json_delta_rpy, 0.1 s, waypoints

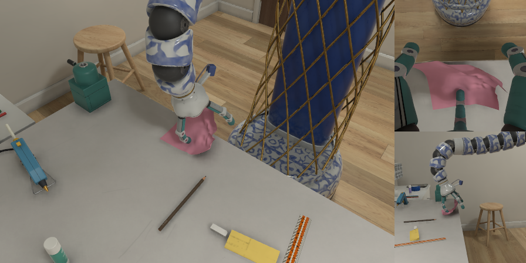R 626 -27 41, -42 1 -91, 48 85 -21, 128, tips 0 -79 147, 68 40 147, -52 30 148. Camera 1129 370 618, -56 -46 -69, -64 77 1

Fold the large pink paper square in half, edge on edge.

{"arm": {"position": {"x": -0.3, "y": -1.6, "z": -6.6}, "rotation": {"roll": 0.0, "pitch": 1.7, "yaw": 0.0}, "grip": 1.00, "thumb": {"thumb_x": 0.0, "thumb_y": 5.0, "thumb_z": -0.7}, "index": {"index_x": -5.0, "index_y": -2.9, "index_z": 0.0}, "middle": {"middle_x": -46.2, "middle_y": 27.3, "middle_z": -24.4}}}
